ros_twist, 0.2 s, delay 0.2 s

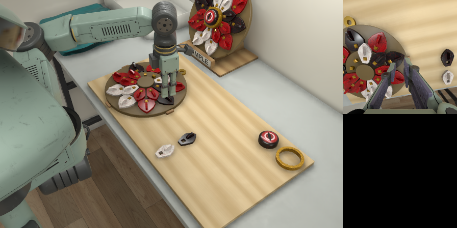R 646 111 92, 1 1 -100, -40 -92 -1, 19. Base. Camera 95 -487 787, 49 51 -71, 71 -70 -2

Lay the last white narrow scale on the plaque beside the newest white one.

twist: {linear: {x: -0.193, y: -0.206, z: -0.003}, angular: {x: 0.00, y: -0.04, z: 0.38}}
gripper: {position: 0.019}
cmd_vel: {linear: {x: 0.000, y: 0.000}, angular: {z: 0.00}}
